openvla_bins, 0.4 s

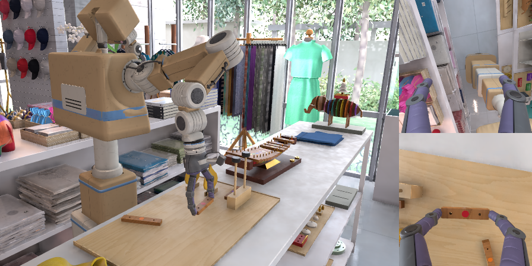R 9 197 927, 14 98 17, -47 21 -85, 88, tips 0 -53 146, 0 52 147. L -338 -200 1717, -1 97 25, 73 18 -66, 126, tips 0 75 146, 0 -74 147. Base. Camera 498, 1 -97 -25

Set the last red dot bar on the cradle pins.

151 62 146 128 103 121 149 128 128 128 128 128 128 128 128 128 128 128 128 255 128 128 128 128 128 128 128 128 128
